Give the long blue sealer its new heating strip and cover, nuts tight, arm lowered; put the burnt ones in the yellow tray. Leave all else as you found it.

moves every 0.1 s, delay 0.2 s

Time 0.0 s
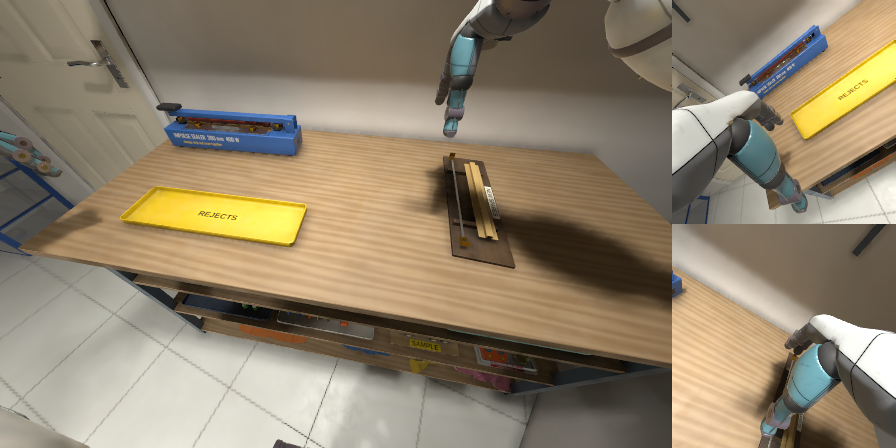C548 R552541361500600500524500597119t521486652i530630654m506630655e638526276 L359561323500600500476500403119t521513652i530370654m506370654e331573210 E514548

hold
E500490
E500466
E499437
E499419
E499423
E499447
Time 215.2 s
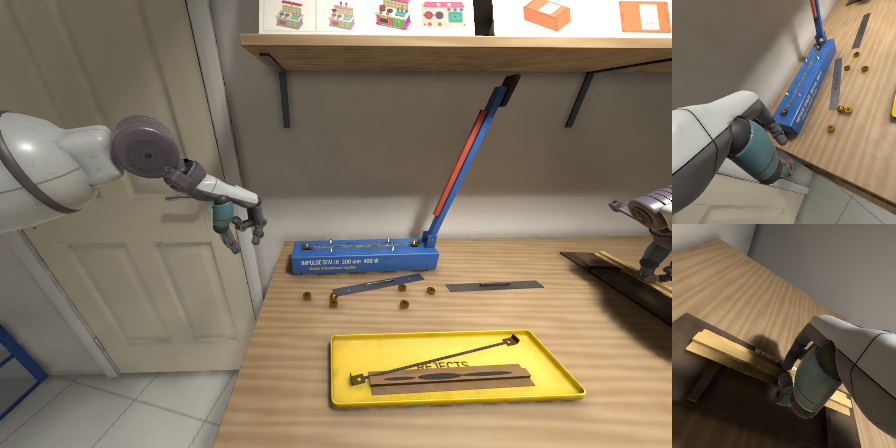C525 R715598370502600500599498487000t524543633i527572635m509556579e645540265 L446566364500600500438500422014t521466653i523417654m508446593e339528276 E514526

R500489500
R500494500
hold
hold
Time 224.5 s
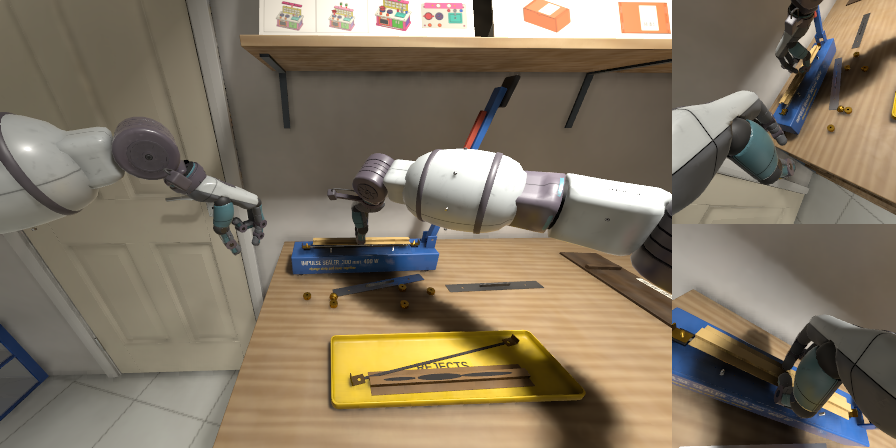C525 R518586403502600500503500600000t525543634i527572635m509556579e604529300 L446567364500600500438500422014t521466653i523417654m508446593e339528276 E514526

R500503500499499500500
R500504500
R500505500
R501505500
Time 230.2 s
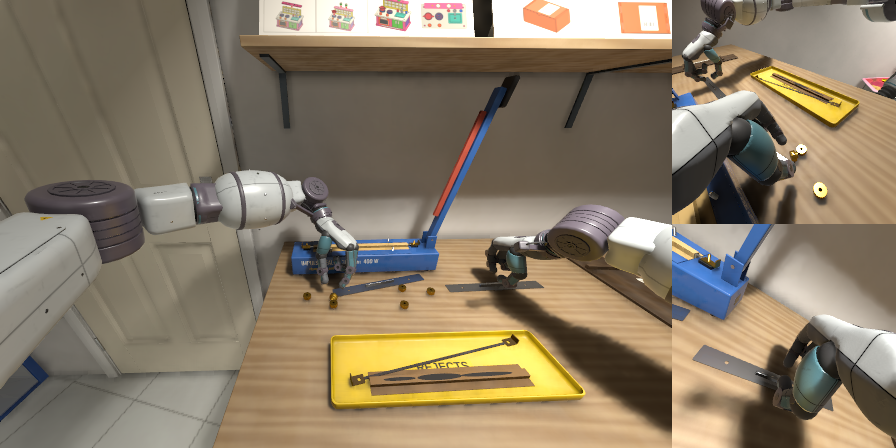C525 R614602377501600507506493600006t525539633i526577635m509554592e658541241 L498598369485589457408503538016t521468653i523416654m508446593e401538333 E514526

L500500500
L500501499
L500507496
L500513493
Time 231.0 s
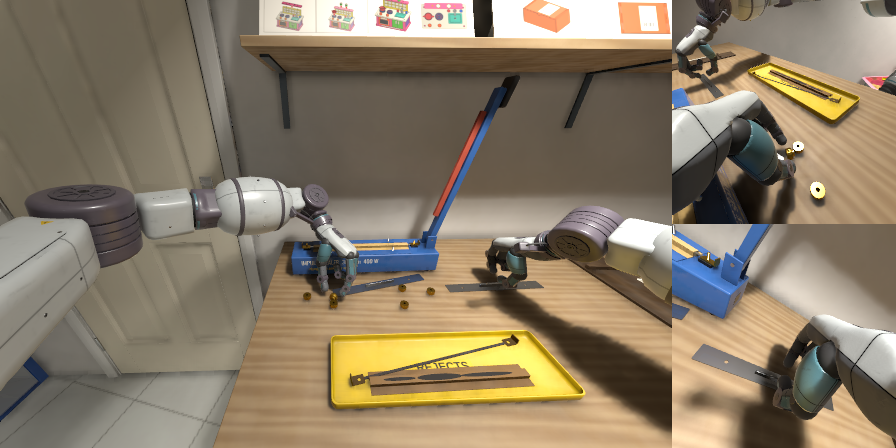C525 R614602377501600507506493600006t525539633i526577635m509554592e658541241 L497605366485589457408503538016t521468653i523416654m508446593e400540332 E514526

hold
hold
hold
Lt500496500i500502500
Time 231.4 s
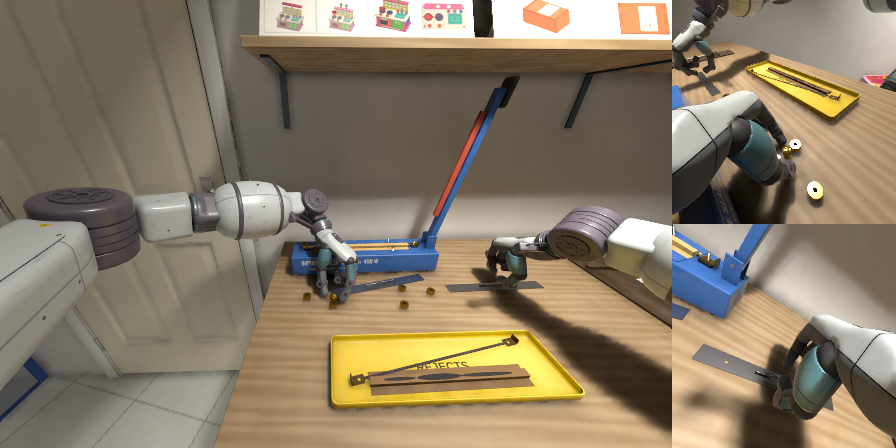C525 R614602377501600507506493600006t525539633i526577635m509554592e658541241 L497606365485589457408503538016t522468653i523416654m508446593e399541332 E514526

Lt500495500i501503500
Lt500495500i501503500
Lt499495500i500503500
Lt499495500i500503501
Lt499495500i500503501
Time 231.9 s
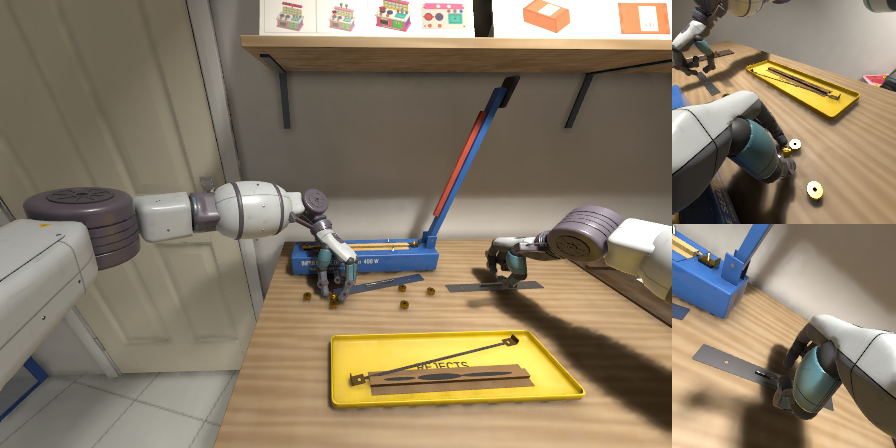C525 R614602377501600507506493600006t525539633i526577635m509554592e658541242 L497606365485589457408503538011t522464653i524420654m508446593e399541332 E514526

Lt499494500i500505500
Lt499494500i501507500
Lt499496499i500504499
Lt499492497i501508497m500500498
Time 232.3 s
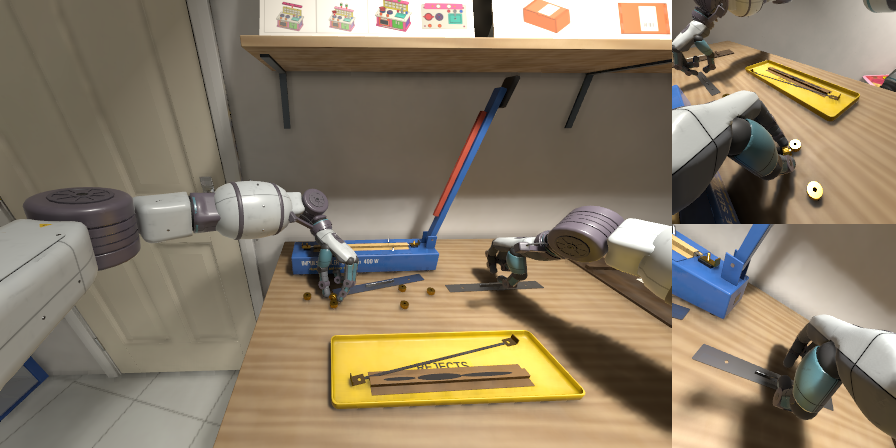C525 R614602377501600507506493600006t525539633i526577635m509554592e658541242 L497606365485589457407503538006t523461654i523423656m508446593e399541332 E514526

Lt500488496i502511496m500501496
Lt500486495i502512496
Lt500486496m500500496
Lm500500496
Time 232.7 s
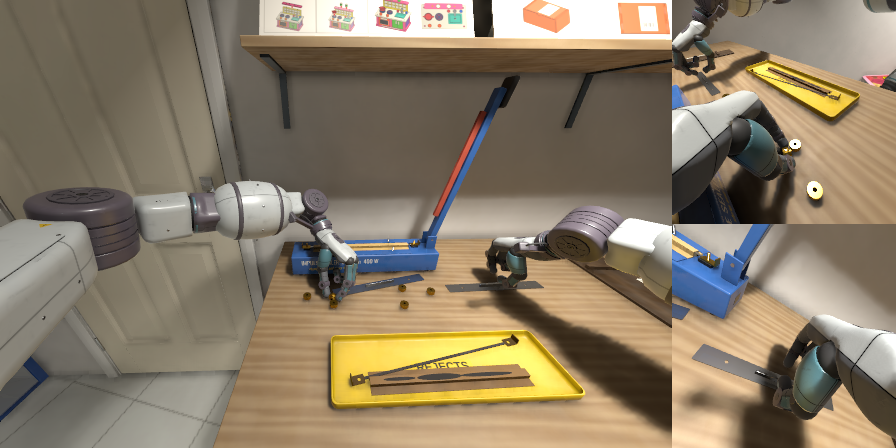C525 R614602377501600507506493600006t525539633i526577635m509554592e658541241 L497606365485589457407503538005t523461653i524424655m508446589e399541332 E514526

Lm500500496
L500499499m500500496
L500497500
L501495500t501489497i502510497m500500496
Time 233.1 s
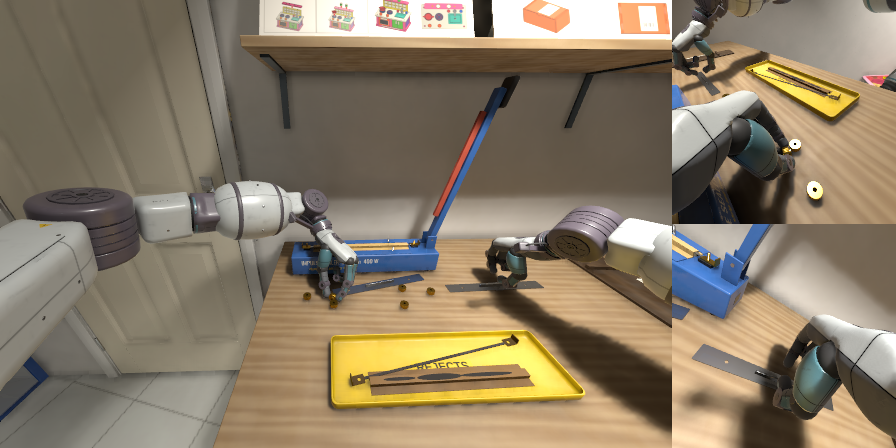C525 R614602377501600507506493600006t525539633i526577635m509554592e658541241 L497606365485589457408503538005t522460653i524424655m509446585e399541332 E514526

L501493500t501493498i501506498m500500496
L500491500t501494499i500505499m500499497
L499491500m500499500
L500493500
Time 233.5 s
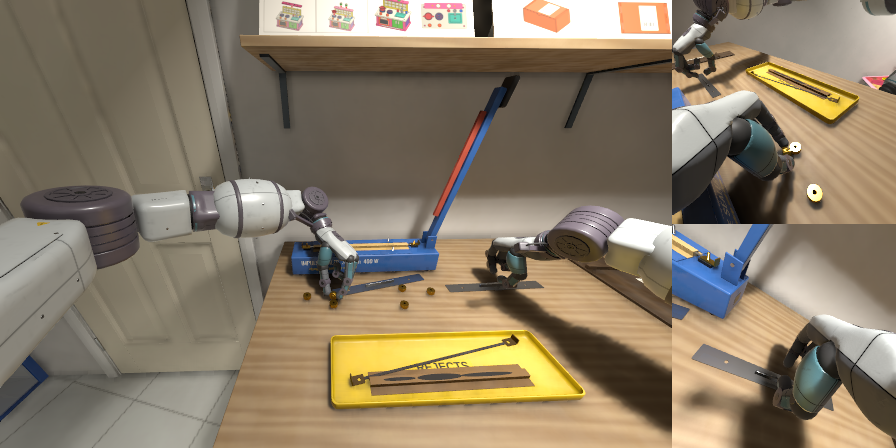C525 R614602377501600507506493600006t525539633i526577635m509554592e658541241 L497603365485589457408503538005t521460653i524423655m509446580e399540332 E514526

L500496500i501507498
hold
hold
hold
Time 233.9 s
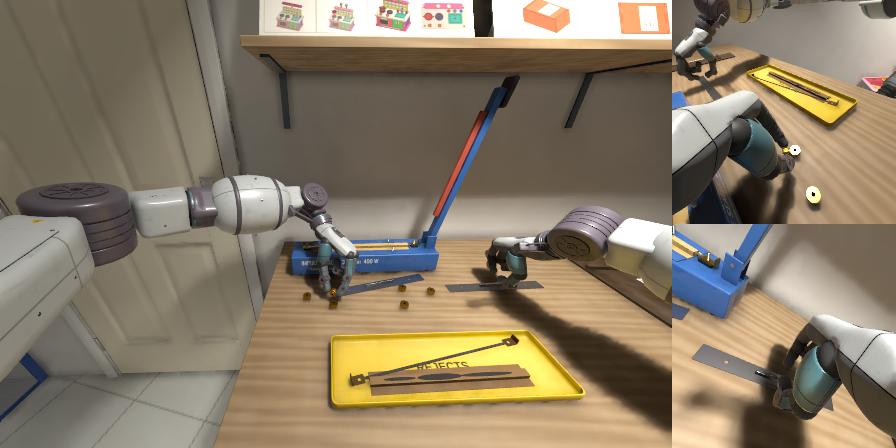C525 R614602377501600507506493600006t525539633i526577635m509554592e658541241 L497601365485589457408503538006t521460654i523423655m509445581e399539332 E514526

L500500499501500500500
L499499498502500499500
L498499497505500497500
L496499495508500496500
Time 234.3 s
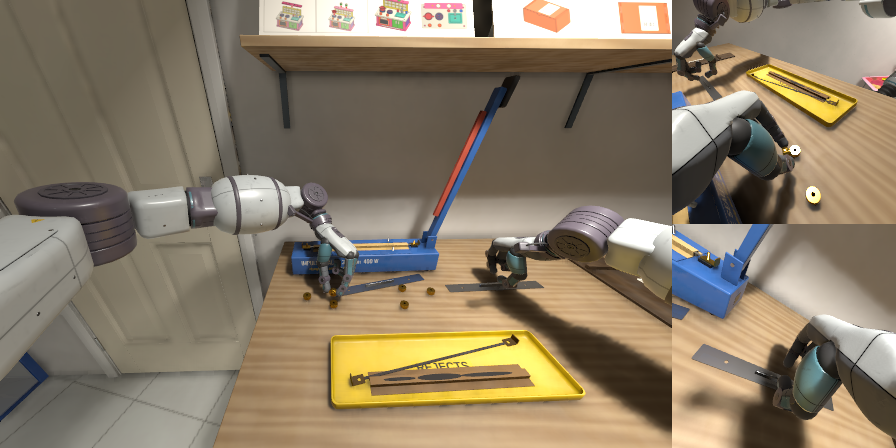C525 R614602377501600507506493600006t525539633i526577635m509554592e658541241 L497601365486590458408503538006t521460654i523423655m509445581e398538332 E514526

L495498493511500495500
L495498491512500495500
L494498491513499495500
L494498491513499494500t502494498m500500501
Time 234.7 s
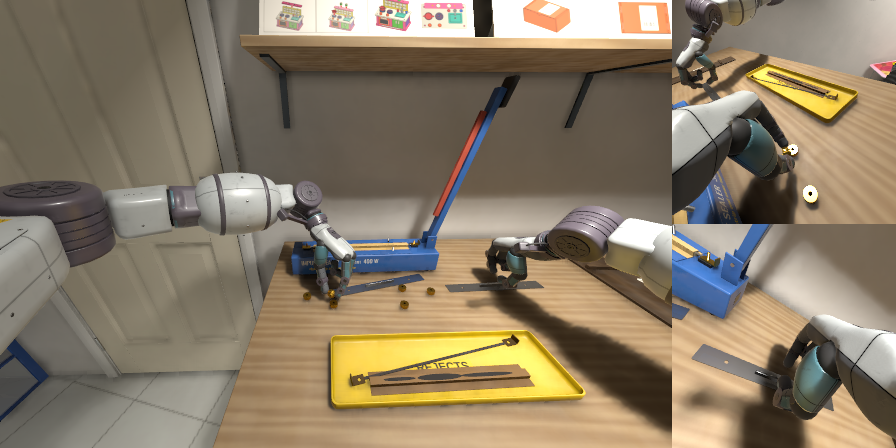C525 R614602377501600507506493600006t525539633i526577635m509554592e658541241 L496601363492596472408503539006t521460654i523423655m509445581e389537327 E514526

L494499491513500494500t502492498i501507498
L494500490512500494500t502493498i501506498
L494499491512500494500i501506499e474504483
L494499491513500494500
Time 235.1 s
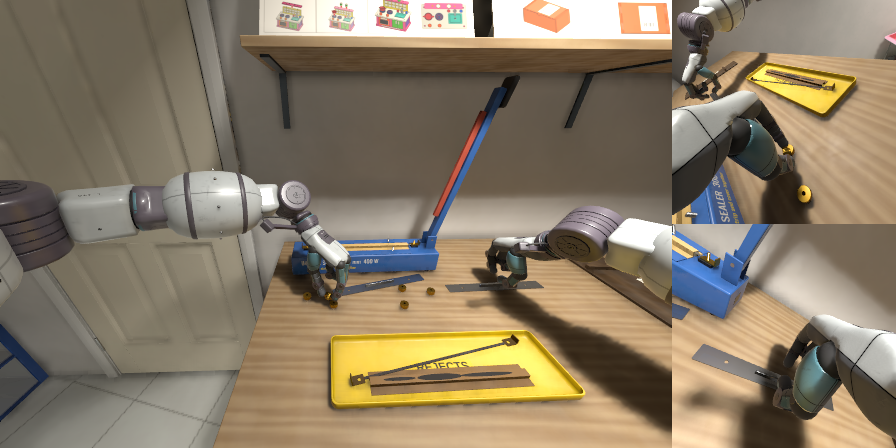C525 R614602377501600507506493600006t525539633i526577635m509554592e658541241 L494601359499600491408503539006t523460653i524423655m509445581e378535321 E514526

L494500491513500494500t501494499
L494499491513500494500t500495499i501507498
L494500491513500494500
L494500491513500494500
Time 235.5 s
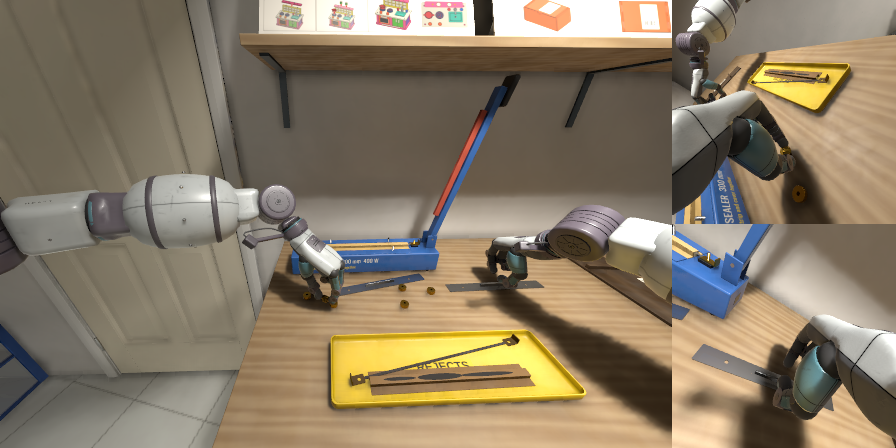C525 R614601377501600507506493600006t525539633i526577635m509554592e658541241 L492600356508599510408503540005t523460653i524423655m509445582e367536313 E514526

L494501491512500494500
L494502491512500495500
L494503491513500495500
L494502491513500494500
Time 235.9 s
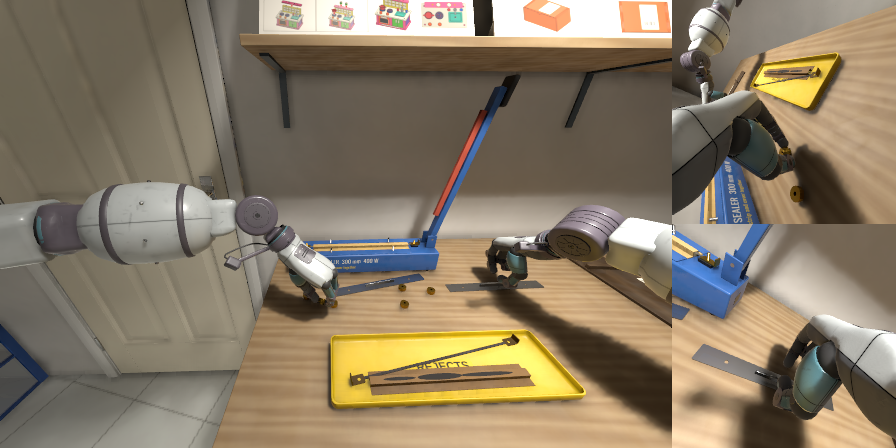C525 R614601377501600507506493600006t525539633i526577635m509554592e658541241 L490601353516595528408503540005t523460653i524423655m509445582e358537305 E514526

L494502491513500494500
L494503491513500494500
L494504491513500494500e484502479
L494504491513500494500e483501478
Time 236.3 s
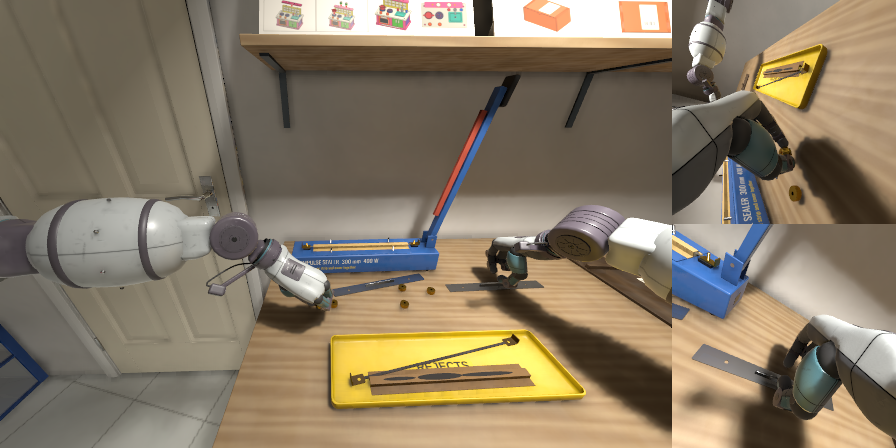C525 R614601377501600507506493600006t525539633i526577635m509554592e658541241 L488601350523586546409503541005t523460653i524423655m509445582e350539296 E514526

L494503491513500495500
L494504491512500495500
L495504492512500494500
L495504492513500494500
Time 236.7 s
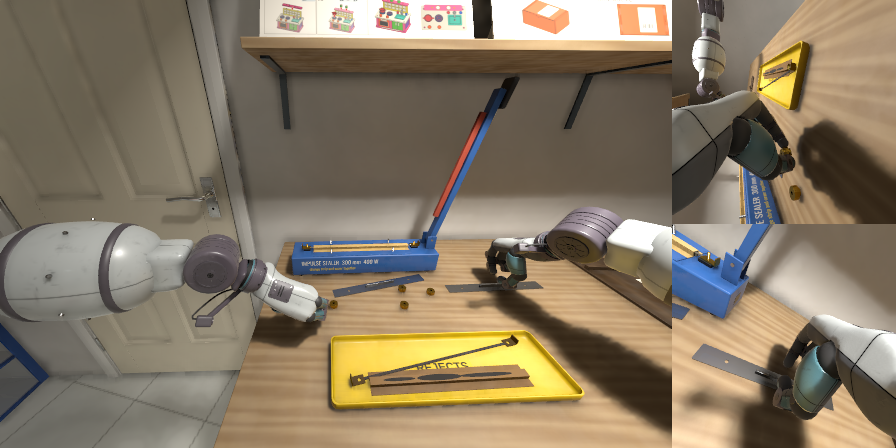C525 R614602377501600507506493600006t525539633i526577635m509554592e658542242 L486603348529573561409502541005t523460653i524423655m509445582e344541287 E514526

R500500500 L496507493510500496500
L497509495507501497500e496504492
L499509498e497499497
L500506500
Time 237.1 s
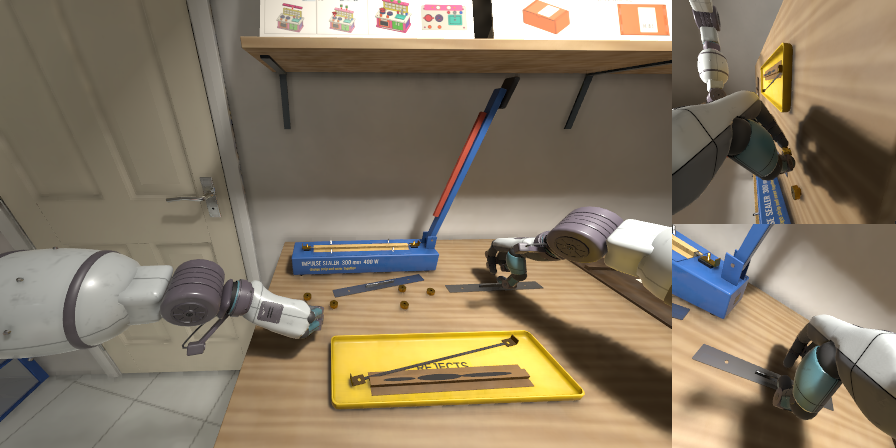C525 R614602377501600507506493600006t525539633i526577635m509554592e658541242 L484605345534561571409502542005t523460653i524423655m509445582e340543281 E514526

hold
hold
hold
hold
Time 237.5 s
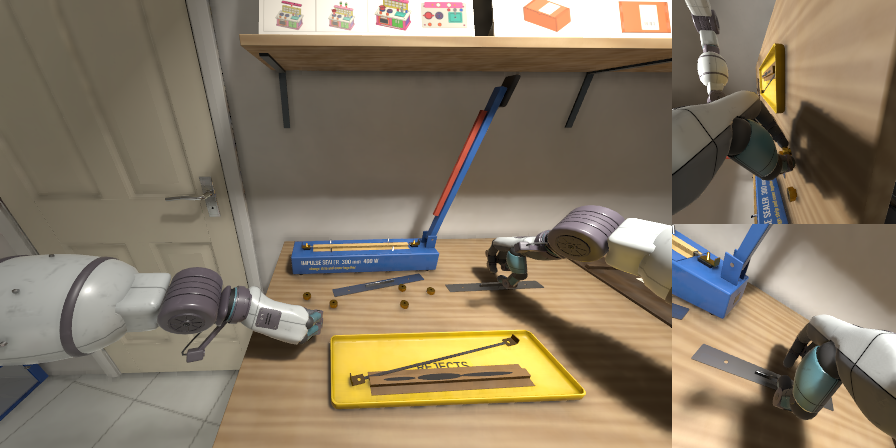C525 R614602377501600507506493600006t525539633i526577635m509554592e658541241 L484606345535561571409503542005t523460653i524423655m509445582e340543281 E514526

hold
L500501500
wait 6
L500501500
L500502500
L500503500
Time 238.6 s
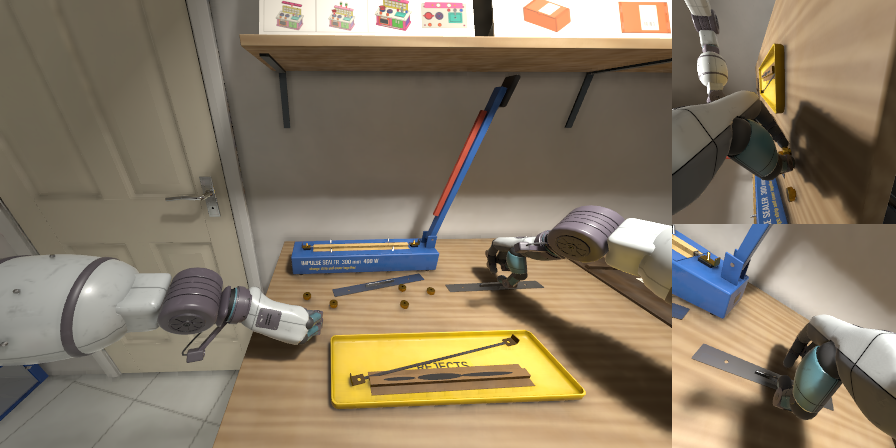C525 R614602377501600507506493600006t525539633i526577635m509554592e658541241 L484606345535561571409503542005t523460653i524423655m509445582e340543281 E514526

L500503500
L500500500t502494498i501507498
Lt502493498i501508498m500500499
hold
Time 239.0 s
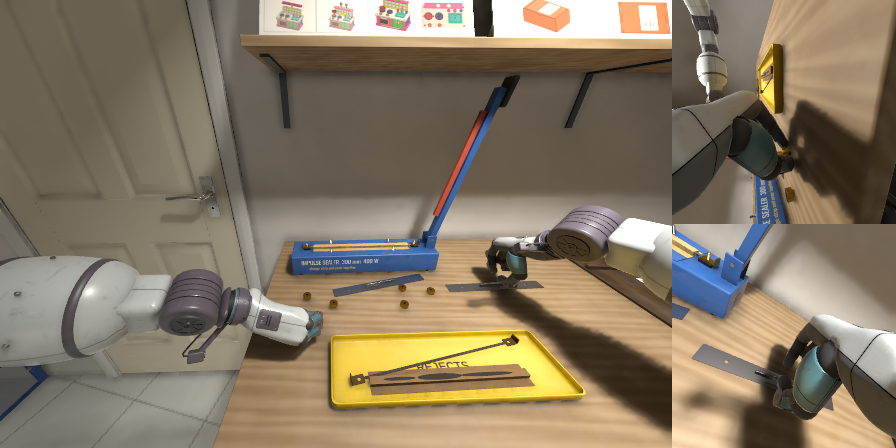C525 R614602377501600507506493600006t525539633i526577635m509554592e658541241 L484607345535561571409502542005t522460653i524423655m509445582e340543281 E514526

L500500500
Lm500500499
hold
Lt501495499i501505499
Lt500498500i500502500
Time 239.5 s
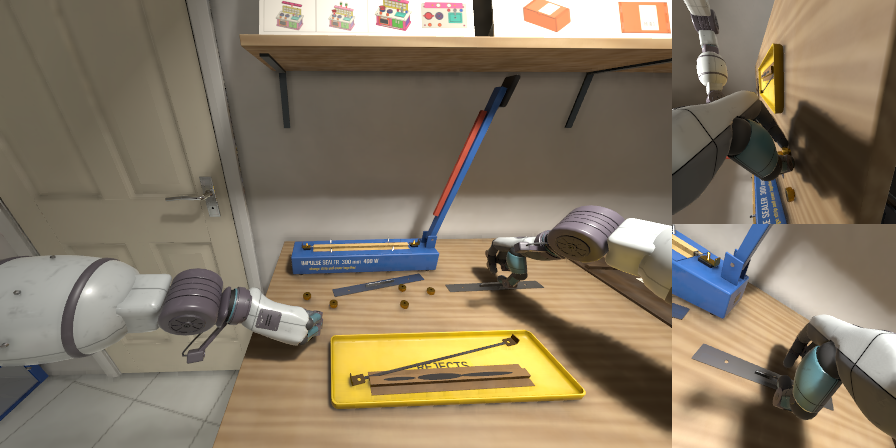C525 R614602377501600507506493600006t525539633i526577635m509554592e658541241 L484607345535561571409502542005t522460653i523423655m509445580e340543281 E514526

Lt500501500i500500499m500500501
Li500500499
Lt500501500i500499500
Lt500501500
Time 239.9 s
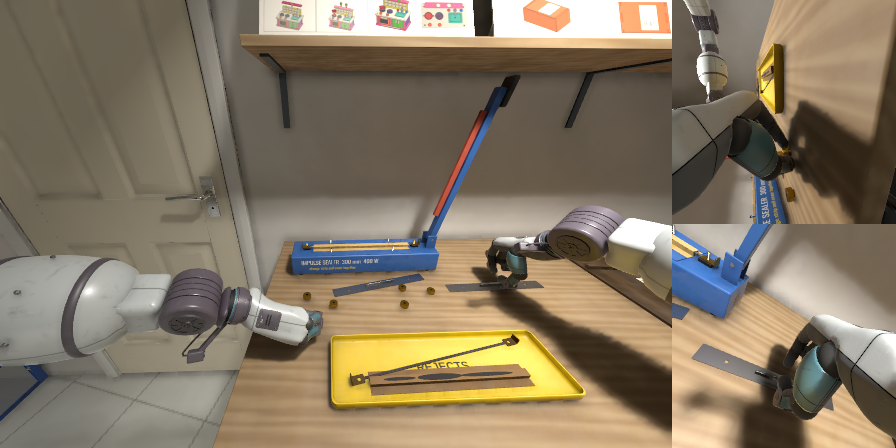C525 R614602377501600507506493600006t525539633i526577635m509554592e658541241 L484607345535561571409502542008t522462653i523422655m509445581e340543281 E514526

Lt500503500i499497500
Lt500506500i499495500m500500503
Lt500505500i500496500m500502505
Lt500502500m500502506
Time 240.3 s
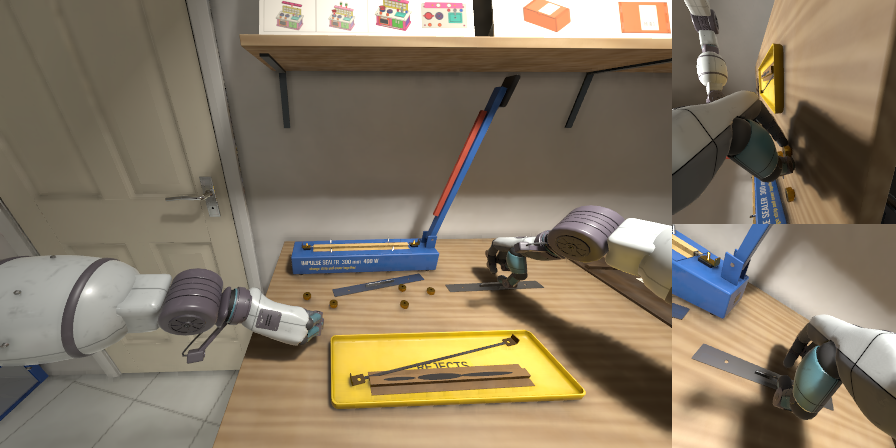C525 R614602377501600507506493600006t525539633i526577635m509554592e658541241 L484607345535561571409502542012t522465653i523419655m509445582e340543281 E514526

Lm500502505
Lm500501504
Lm500500503
Lm500499502
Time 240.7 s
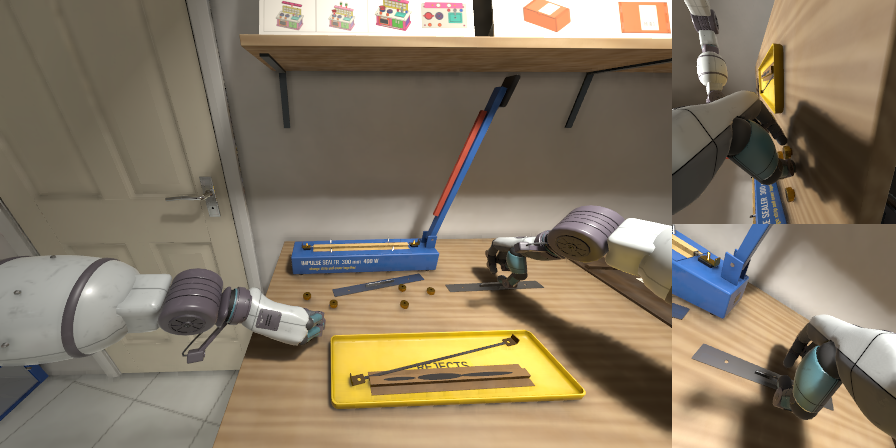C525 R614602377501600507506493600006t525539633i526577635m509554592e658541241 L484607345535561571409502542014t522467653i523417655m509448590e340543281 E514526

Lm500499502
Lm500499502
Lm500499502
L500499499
L498495495
L496490492500499500500
L496483492498497501500
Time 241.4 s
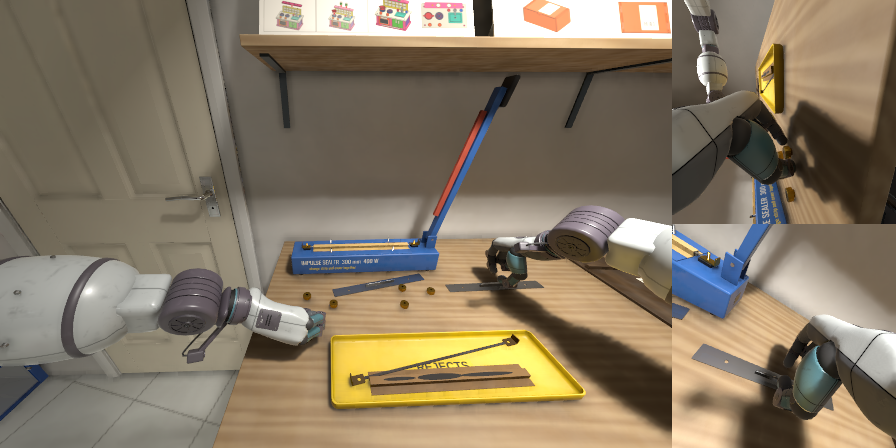C525 R614602377501600507506493600006t525539633i526577635m509554592e658541241 L484606345535561571409503542015t522467653i523417655m509446592e340543280 E514526

L500478495495496501500
L507479504491493502500
L515483514488490503500
L520490521487488503500
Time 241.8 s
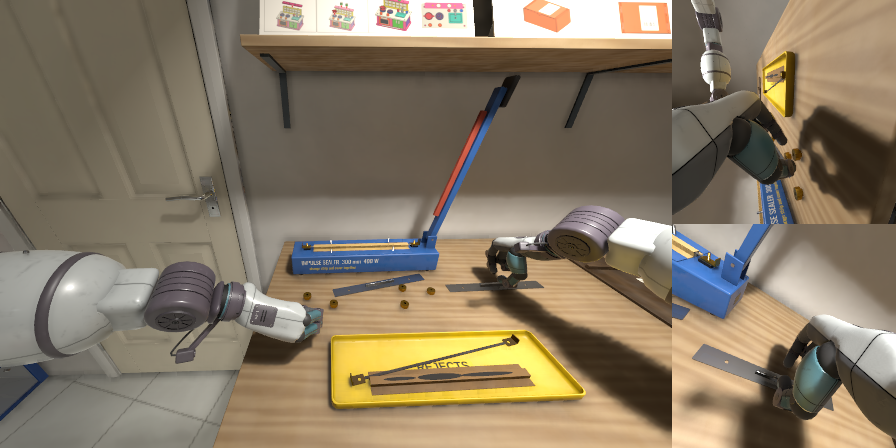C525 R614602377501600507506493600006t525539633i526577635m509554592e658541242 L483599342531565570407504538015t522467653i523417655m509446592e340540280 E514526

L523495524487488503500e530492541
L524498525487488503500
L523498525487488503500
L523498526487488502500
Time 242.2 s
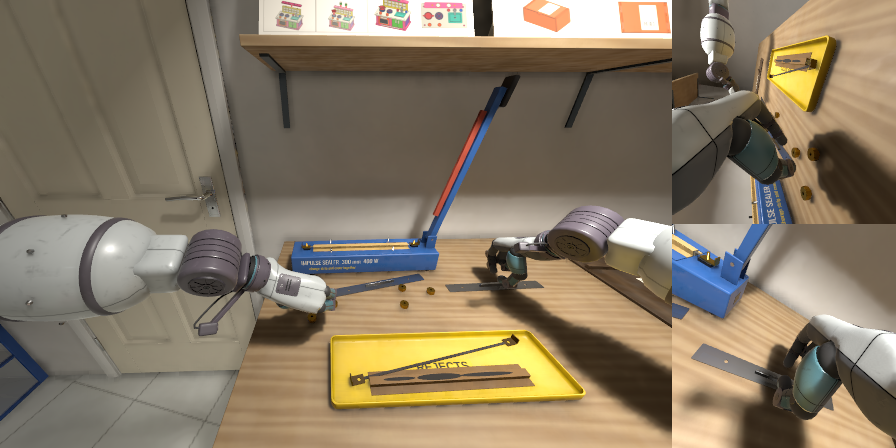C525 R614602377501600507506493600006t525539633i526577635m509554592e658541241 L491597351516578560402505521015t522467653i523417655m509446592e351536297 E514526

L524498526487488502500
L524498526487488503500
L523498526487489503500e535491529
L523499526488489503500e536492527
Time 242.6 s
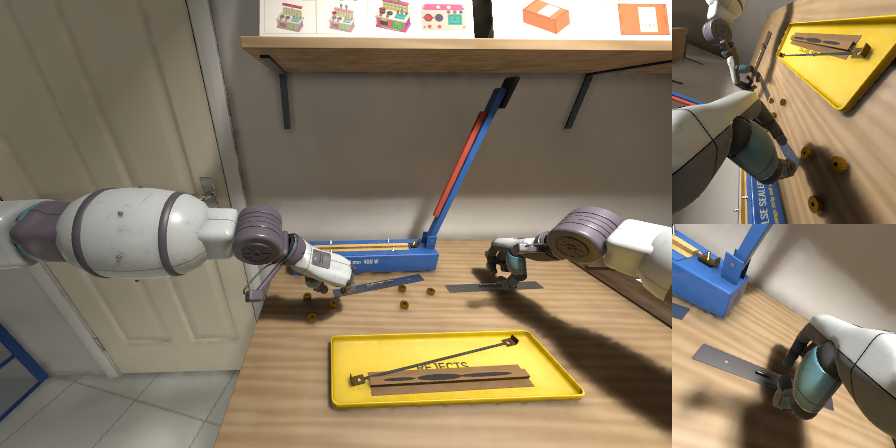C525 R614602377501600507506493600006t525539633i526577635m509554592e658542242 L500596361504589545400503502015t522467653i523417655m509446592e366531312 E514526

L522499526488488503500e536494525
L521498525488489503500
L519500523489490502500
L516501519492492502500
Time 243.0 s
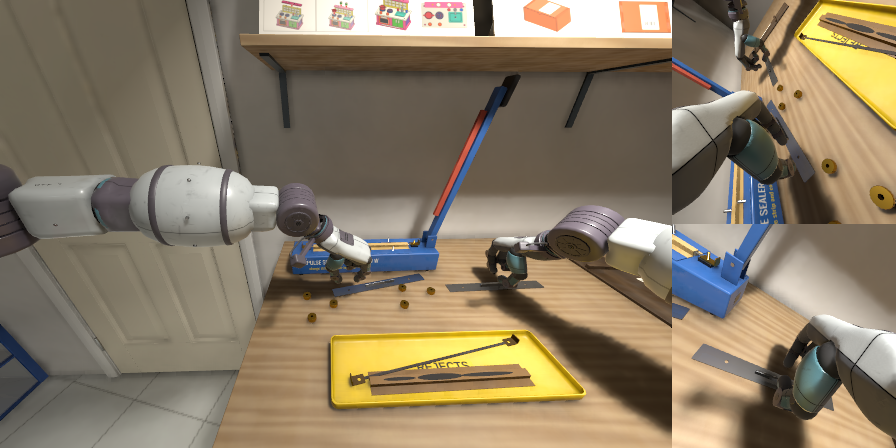C525 R614601377501600507506493600006t525539633i526577635m509554592e658541241 L509595371493596527401497485015t522467653i523417655m509446592e382527322 E514526

L511503513493493501500
L506504508495495501500
L503504504498497501500
hold
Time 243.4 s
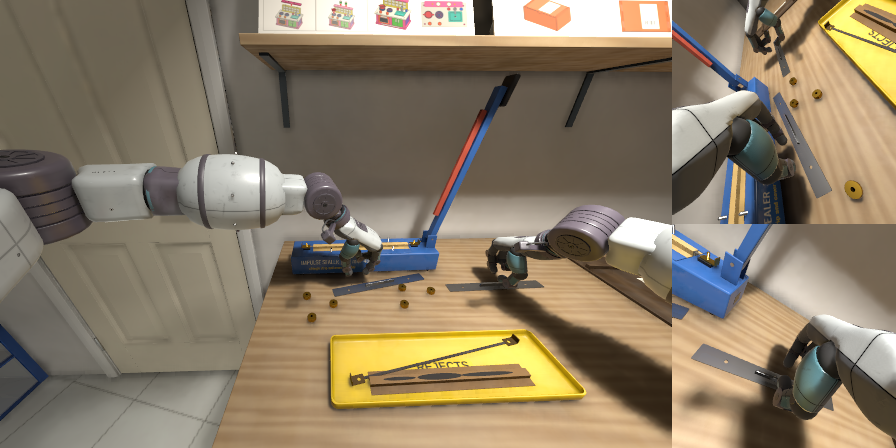C525 R614601377501600507506493600006t525539633i526577635m509554592e658541241 L515596378489599513404492474015t522467653i523417655m509446592e391526327 E514526

hold
hold
L499506501
L499511501499500499500
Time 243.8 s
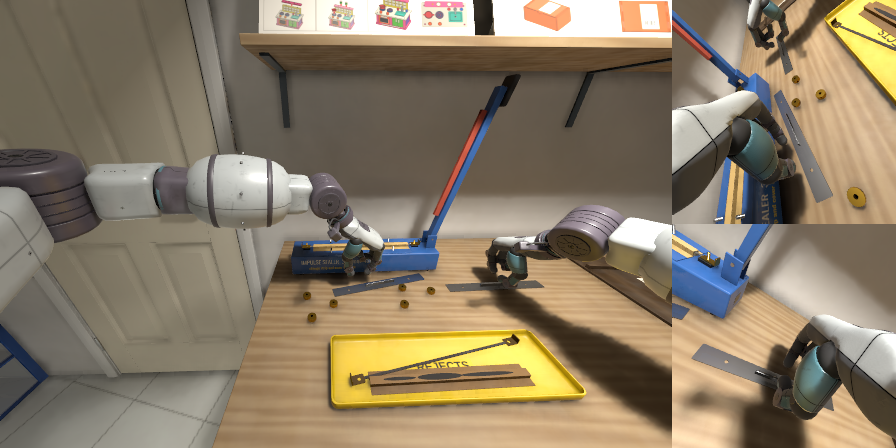C525 R614601377501600507506493600006t525539633i526577635m509554592e658541241 L515597378488599512404491472015t522467653i523417655m509446592e392525328 E514526

L500515501
L500514500e500508501
L500510499e500508501
L500504499
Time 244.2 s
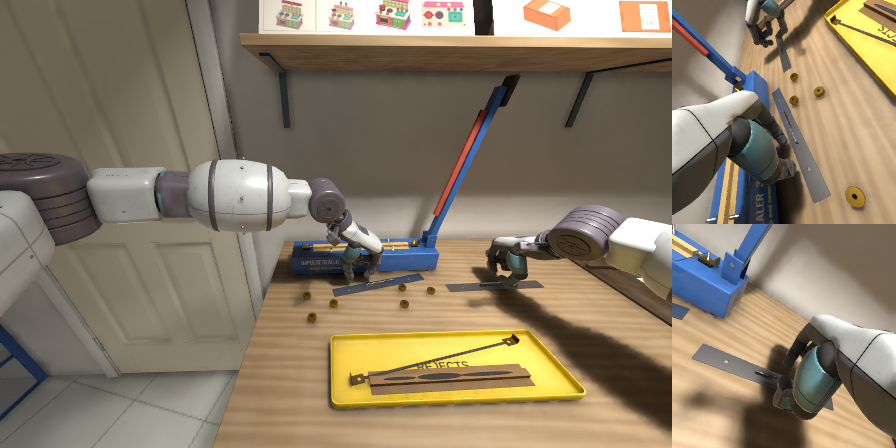C525 R614602377501600507506493600006t525539633i526577635m509554592e658541241 L515602379488599511404492473015t522467653i523417655m509446592e392528328 E514526

L501503498
L501500497
L501500496
L501500496
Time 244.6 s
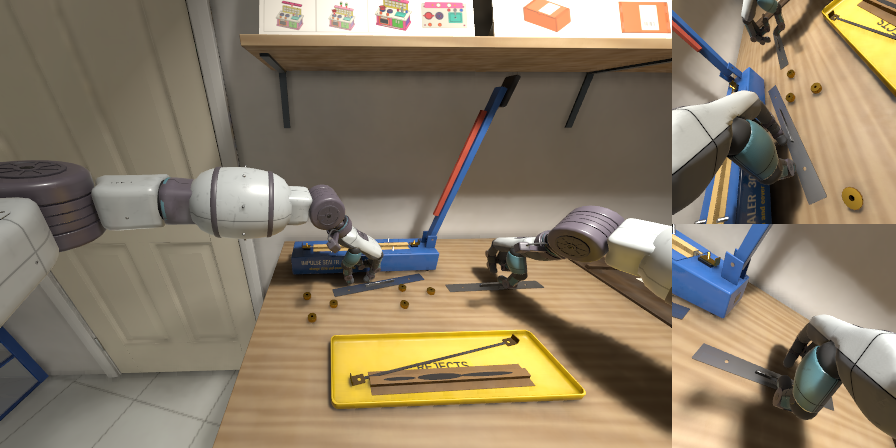C525 R614602377501600507506493600006t525539633i526577635m509554592e658541241 L515604378489599511404492472015t522467653i523417655m509446592e392529328 E514526

L501500496
L501500495
L501500495
L502500495i500501499
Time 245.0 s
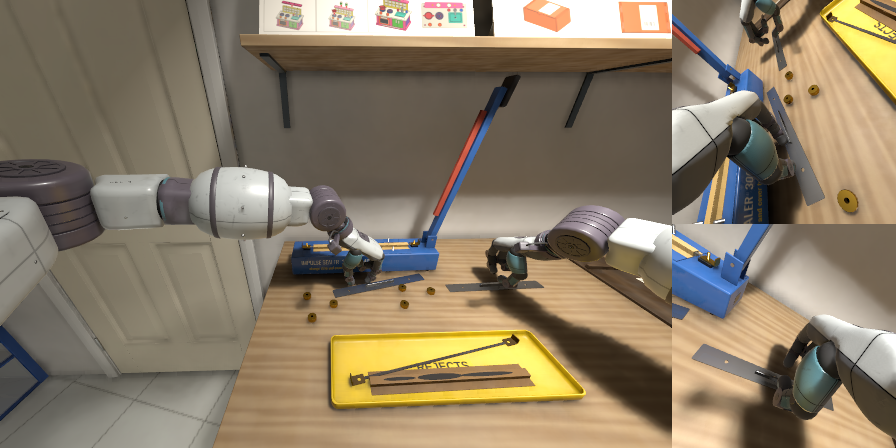C525 R614602377501600507506493600006t525539633i526577635m509554592e658541241 L516604376489599511404492472015t522467653i523417655m509446592e391529328 E514526

L502500496i499501499
L501500496
hold
hold
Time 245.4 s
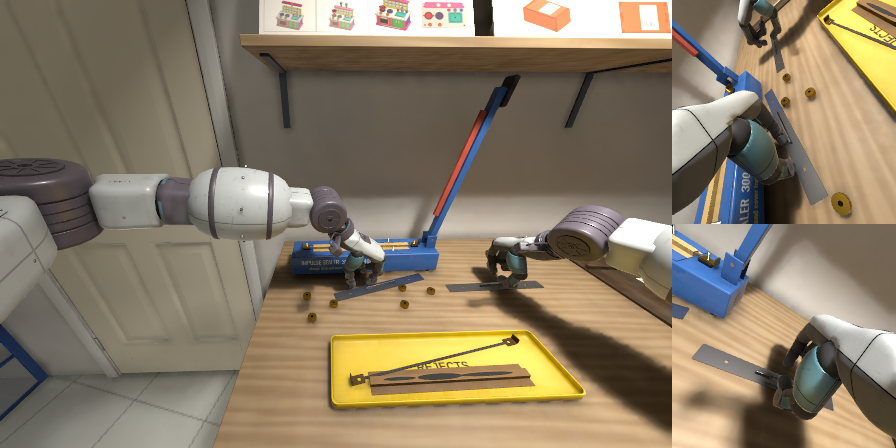C525 R614602377501600507506493600006t525539633i526577635m509554592e658541241 L516604374488599511404492473014t522467653i523418654m509446592e391529328 E514526

hold
Rt500504500i501496500 L500492501
Rt500501499i500499499 L499484502
Rt500503499i501497499m500500499 L495474501500497500500
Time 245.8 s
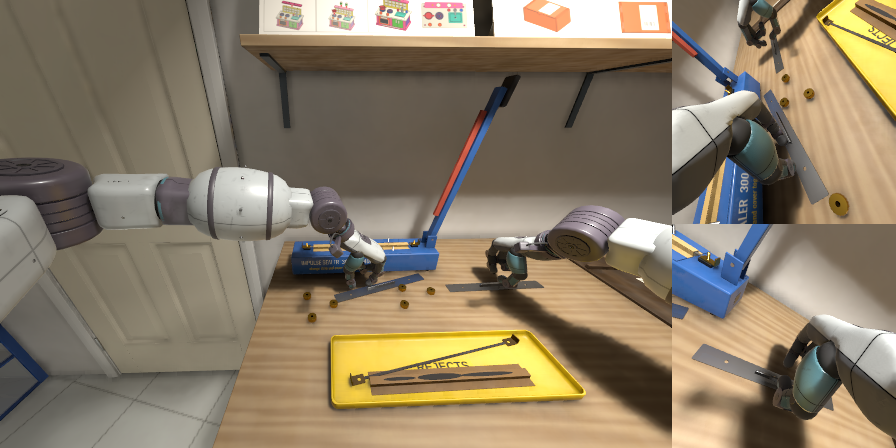C525 R614602377501600507506493600006t525539633i526577635m509554592e658541241 L516604374488599511404492473014t522467653i523418654m509446593e391528328 E514526

R500501500t499502500i500498500m500500501 L490468500499495499500e490489493
Rt499500500i500499500 L483459498499492498500e482487488
Rt500503499i500497499m500500498 L475456497499489497500e475486483
R499501499t500502500i500499500m500501500 L464461495499488497500e467487477
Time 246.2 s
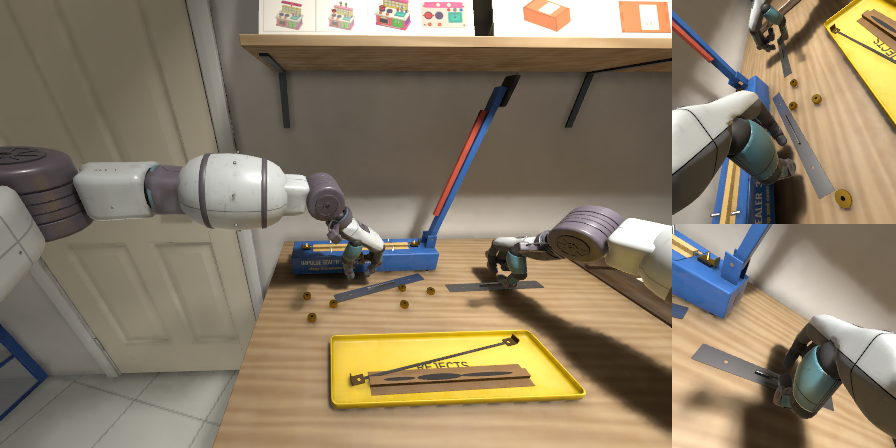C525 R614602377501600507506493600001t524543633i527573635m509554593e658541241 L513592374489599510406493468014t522467653i523418654m509446593e387523325 E514526

Rt500501500i500499500 L454472493498488498500e460493472
R500500500i500500501 L448480494498488498500e458499469
R500501500t500501500i500499500 L446486493498488497500e457505466
R500502500t501503499i501497499m500499497 L445489493498488497500e457507463
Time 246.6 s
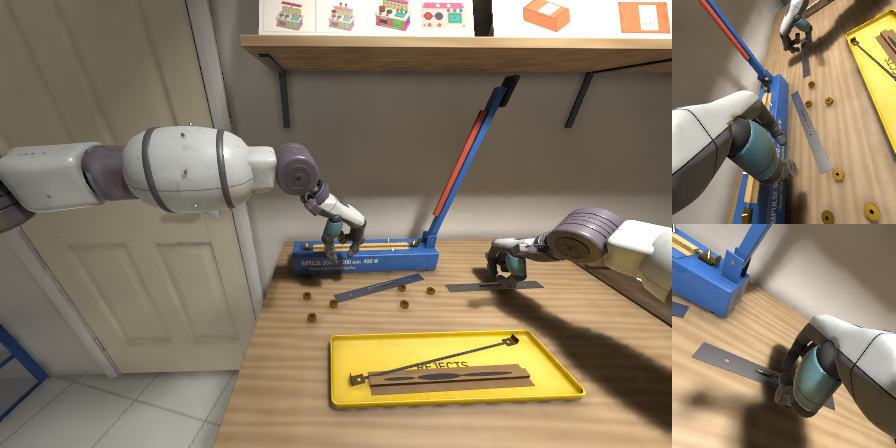C525 R614603377501600507506493600000t524544633i527572635m509555592e658542241 L497577372492599507413496452014t522467653i523418654m509446593e370520313 E514526

Rt500500501i500500501m500499500 L445488493498488498500e459509462
R500501500t500499501i500501501m500500501 L445489492498488498500e463512462
L446489492498489498500
L449489493498490498500
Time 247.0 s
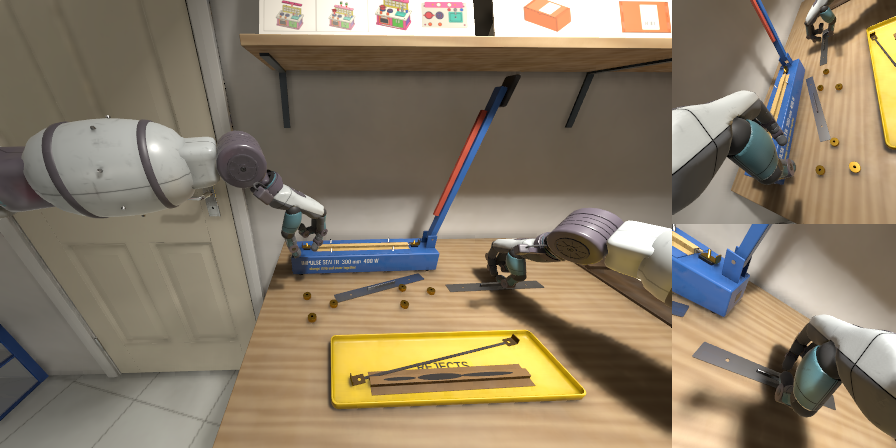C525 R614603377501600507506493600000t524545633i527571635m509554592e658542241 L474572368496600503422499437014t522467653i523418654m509446593e353524297 E514526

R500501500500501500500 L454490494498490498500
L462492495499491499500
L470494496499493500500
L479496497499496500500
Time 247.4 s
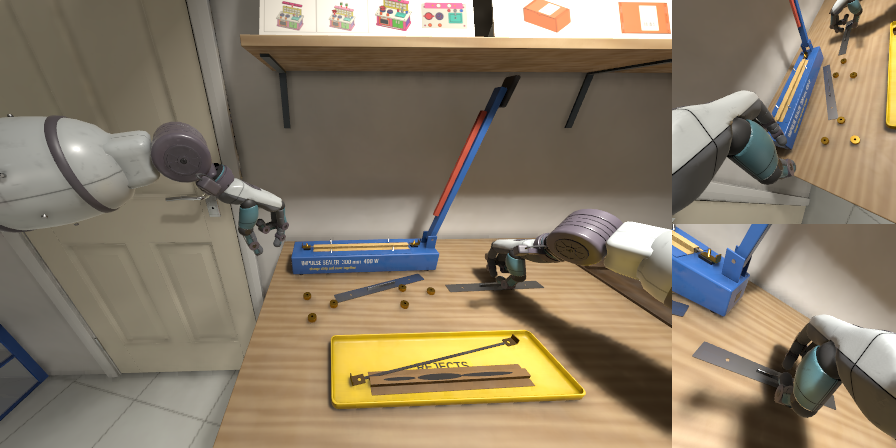C525 R614604377501600507507493599000t524544633i527572636m509555593e658542241 L454568365499600501433500426014t522467653i523418654m509446593e341529281 E514526

L487498499499498500500
L494499500
hold
hold
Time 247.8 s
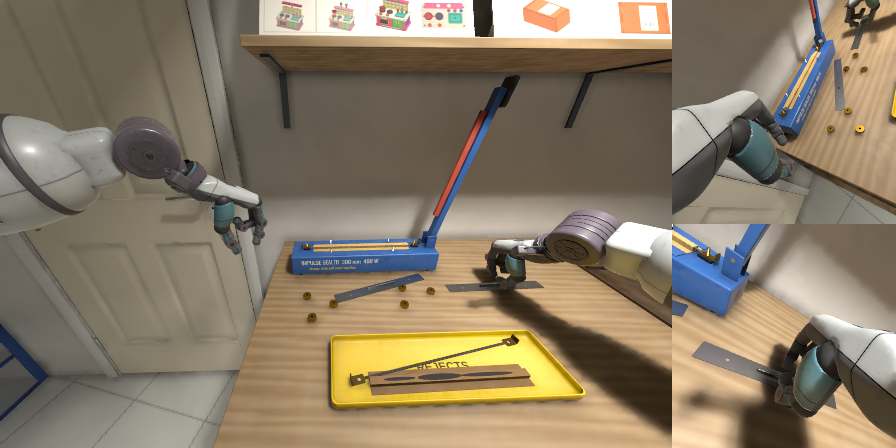C525 R614604377501600507507493599000t524544633i527572636m509555593e658542241 L446566364500600500437500422014t522467653i523418654m509446593e339530277 E514526

hold
R501505500
R501510500500499501500
R501514500
R500513500
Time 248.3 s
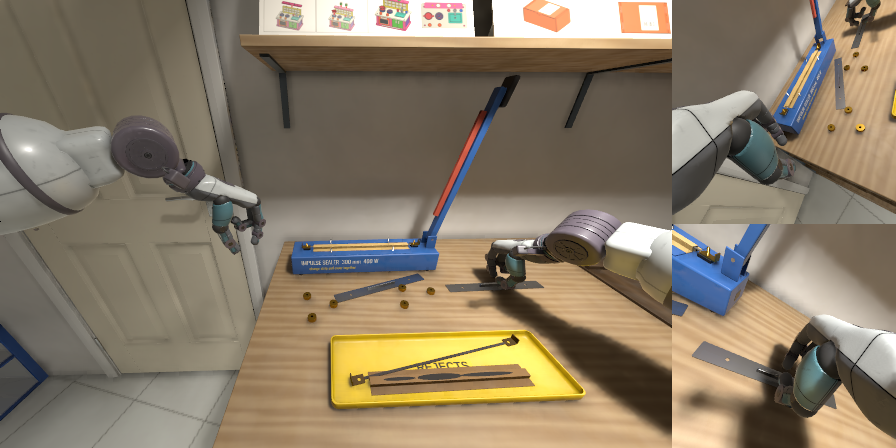C525 R614605377501600507507493599000t524544633i527572636m509555593e658543241 L446566364500600500437500422014t522467653i523418654m509446593e339530277 E514526

R500510500
R500505500
hold
hold
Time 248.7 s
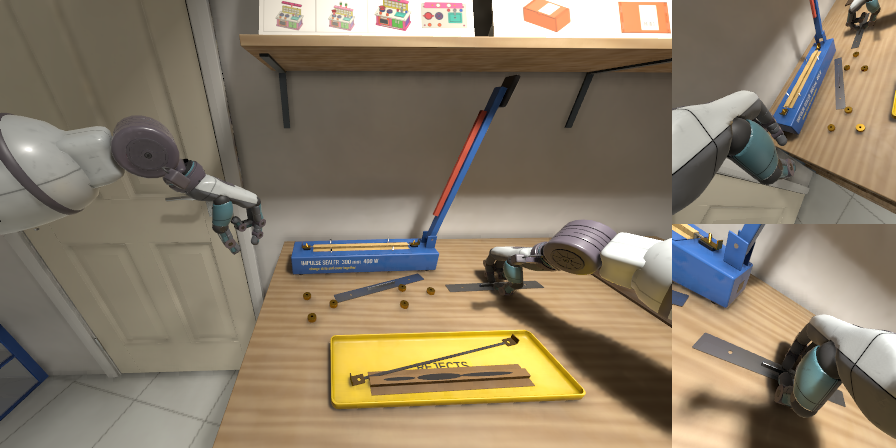C525 R614610377500600507506493600000t524544633i527572636m509555593e658545241 L446566364500600500437500422014t522467653i523418654m509446593e339530277 E514526

R499501500499500499500
hold
L500500500
R500502500
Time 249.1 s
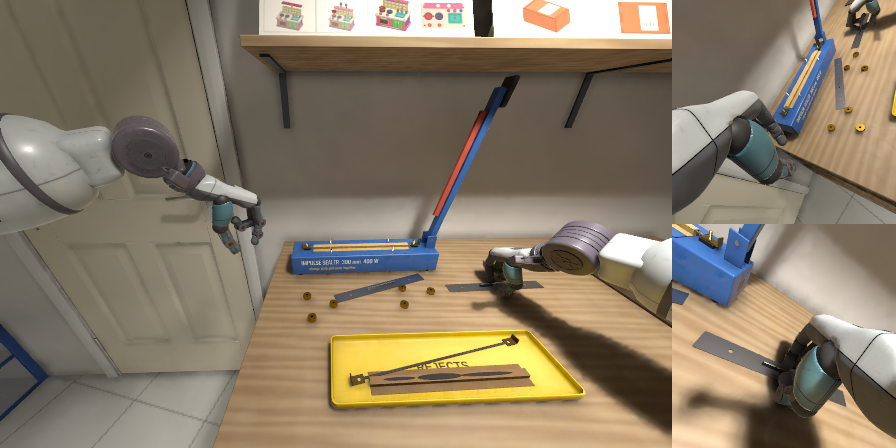C525 R614610377501600506506494600000t524544633i527572636m509555593e658545242 L446566364500600500437500422014t522467653i523418654m509446593e339530277 E514526

hold
Ri499501500
Rt500502500i500498500
Rt500505500i500495500
hold
Rt500504500i500501500
Rt501502498i501497498m500500499
